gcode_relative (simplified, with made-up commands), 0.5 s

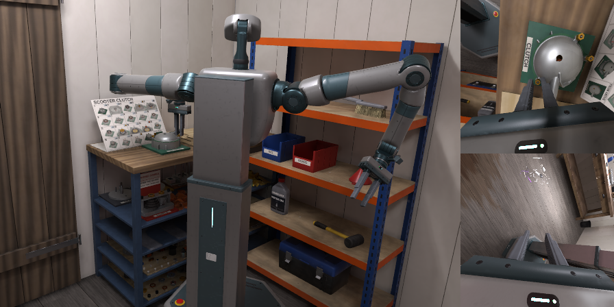R 16 -530 898, -64 30 -70, -31 74 60, 42. L 418 492 952, 0 0 -100, 8 100 0, 21. Base. Camera -1478 -582 1470, 89 36 -28, 38 -92 4

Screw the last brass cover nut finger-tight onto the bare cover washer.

T1 G91 G1 X0.2 Y0.4 Z0.2 A0.0 B0.0 C0.0 S42.6
T2 G91 G1 X0.1 Y0.6 Z0.4 A-0.1 B0.3 C58.8 S21.1
M100 (base) 0.1 0.2 0.0
